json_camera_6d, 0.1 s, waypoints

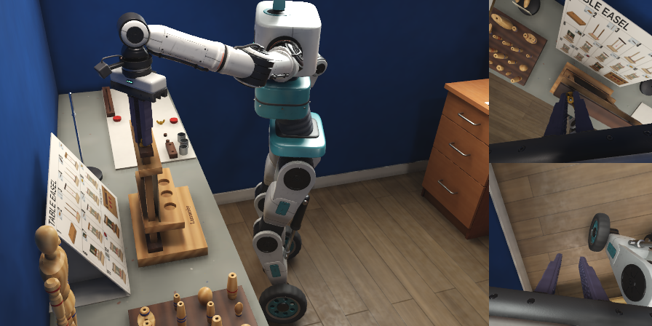R 155 20 2319, -3 84 54, -4 54 -84, 36. L -240 -58 1121, -3 84 54, -83 -32 45, 13. Base. Camera 1728, 3 -84 -54
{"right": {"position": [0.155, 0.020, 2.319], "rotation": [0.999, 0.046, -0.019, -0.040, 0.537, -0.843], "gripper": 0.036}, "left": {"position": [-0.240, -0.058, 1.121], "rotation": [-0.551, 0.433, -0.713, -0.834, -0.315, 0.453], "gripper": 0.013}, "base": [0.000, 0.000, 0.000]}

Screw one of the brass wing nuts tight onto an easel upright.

{"right": {"position": [0.156, 0.020, 2.319], "rotation": [0.999, 0.046, -0.019, -0.040, 0.536, -0.843], "gripper": 0.036}, "left": {"position": [-0.239, -0.060, 1.121], "rotation": [-0.754, 0.340, -0.562, -0.657, -0.419, 0.627], "gripper": 0.006}, "base": [0.000, 0.000, 0.000]}
